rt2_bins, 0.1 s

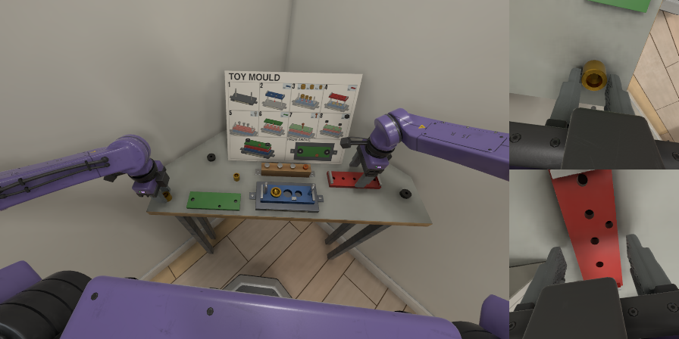R 516 -295 865, 0 0 -100, -100 -6 0, 71. L 382 329 849, 0 0 -100, -100 -6 0, 30. Base. Camera 121 8 1423, 56 6 -83, 11 -99 0

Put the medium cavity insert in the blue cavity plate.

0 128 128 128 128 128 128 63 128 128 128 128 128 128 254 128 128 128
